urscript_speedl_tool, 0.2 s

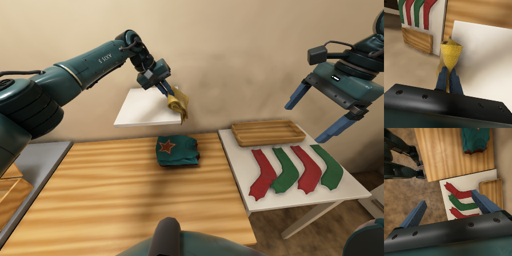R 277 218 289, -21 97 7, -14 -10 99, 108. L -87 270 528, 47 86 19, -87 48 -4, 8. Base. Head -8 40. Camera 1434, 0 64 76, 100 0 0

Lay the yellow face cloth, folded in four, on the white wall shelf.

speedl(in_tool([0.000, 0.000, 0.000, 0.00, 0.00, 0.00]), a=5) # right
rq_move(5) # right
speedl(in_tool([-0.004, 0.069, -0.024, 0.08, 0.06, -0.10]), a=5) # left
rq_move(244) # left
set_base([0.000, 0.000, 0.00])
set_head([0.00, 0.00])
